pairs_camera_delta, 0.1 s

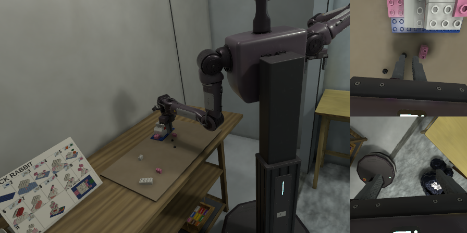R 844 -285 1496, 15 88 46, 98 -20 6, 110. L -34 88 1556, 15 88 46, 58 -45 67, 15. Base. Camera 864, -15 -88 -46

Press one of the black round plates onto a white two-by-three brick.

R: position x=+0 y=+0 z=+0 | L: position x=+9 y=+21 z=-6 rotation rx=-0.2 ry=+0.7 rz=-0.1 | base forward=+0 left=+0 turn_left=+0.0
